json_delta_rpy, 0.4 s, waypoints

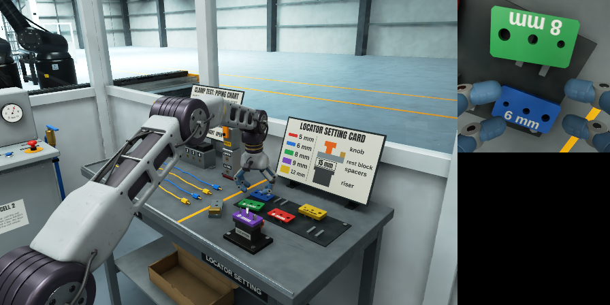R 1024 199 44, 6 0 -100, -42 91 -3, 53, tips 19 -34 133, 18 34 133, -18 34 134, -18 -34 134. Base. Camera 195 -536 588, 65 68 -34, 71 -70 -3

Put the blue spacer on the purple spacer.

{"arm": {"position": {"x": 21.1, "y": 10.1, "z": 0.0}, "rotation": {"roll": -3.2, "pitch": 0.0, "yaw": 43.6}, "thumb": {"thumb_x": 0.0, "thumb_y": -0.2, "thumb_z": 0.1}, "index": {"index_x": 0.0, "index_y": 0.3, "index_z": 0.1}, "middle": {"middle_x": 0.0, "middle_y": 0.3, "middle_z": 0.1}, "ring": {"ring_x": 0.0, "ring_y": 0.4, "ring_z": 0.1}}, "base": {"forward": -0.1, "left": 0.0, "turn_left": 0.0}}
